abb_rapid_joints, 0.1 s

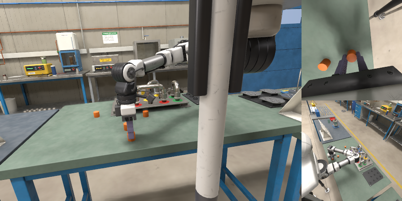R joints 4 92 -98 134 -95 83 40, 401 307 29, 0 0 -100, -100 1 0, 28. Torso joints 676. Base. Camera -150 311 313, 95 -15 -29, -17 -98 -6
MoveAbsJ [3.9,91.5,-98.4,133.5,-94.8,83.0,40.5], vmax, fine, tool0;
g_MoveTo 27.9;
Set_torso [675.5];
Set_base [0.0,0.0,0.0];

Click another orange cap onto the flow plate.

MoveAbsJ [7.8,93.6,-94.8,132.8,-90.8,84.2,35.6], vmax, fine, tool0;
g_MoveTo 16.7;
Set_base [-0.1,0.2,0.0];
